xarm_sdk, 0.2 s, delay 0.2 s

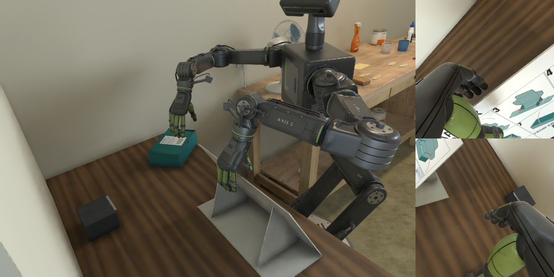R 513 7 245, -8 -8 -99, 47 87 -11, 96, tips 15 -12 123, 21 106 124, 4 106 125, -12 106 122, -27 103 103. L 364 370 247, -28 -14 -95, -86 -40 32, 64, tips 15 -6 125, 20 -86 126, 4 -84 126, -13 -85 123, -28 -87 110. Base. Camera 440 1068 778, 0 -87 -49, -99 5 -10
right.set_servo_cartesian([513.4, 7.0, 244.8, -173.7, -2.0, 151.4])
right.set_gripper_position(850)
right.move_thumb(15.1, -12.3, 122.8)
right.move_index(21.0, 105.6, 124.2)
right.move_middle(4.1, 106.5, 125.4)
right.move_ring(-12.2, 106.4, 121.8)
right.move_little(-27.5, 103.1, 102.9)
left.set_servo_cartesian([363.8, 369.8, 247.1, 161.6, -0.2, -64.9])
left.set_gripper_position(566)
left.move_thumb(15.0, -6.0, 124.7)
left.move_index(20.1, -86.1, 126.4)
left.move_middle(4.0, -83.9, 125.8)
left.move_ring(-12.6, -85.1, 122.6)
left.move_little(-28.1, -86.6, 109.9)
base.move(0.0, 0.0, 0.0)

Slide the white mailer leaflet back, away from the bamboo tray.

right.set_servo_cartesian([513.6, 6.7, 244.7, -173.7, -2.0, 151.4])
right.move_thumb(15.1, -12.5, 123.4)
right.move_index(20.9, 105.6, 124.3)
right.move_middle(4.1, 107.0, 125.5)
right.move_ring(-12.2, 106.5, 121.7)
right.move_little(-27.8, 104.7, 102.6)
left.set_servo_cartesian([388.4, 382.9, 300.4, 161.6, -0.1, -64.9])
left.set_gripper_position(703)
left.move_thumb(14.6, 1.2, 124.3)
left.move_index(21.1, -94.0, 125.4)
left.move_middle(4.1, -93.9, 125.5)
left.move_ring(-12.6, -94.4, 121.9)
left.move_little(-27.3, -95.9, 107.1)
base.move(-0.1, 0.1, 0.0)
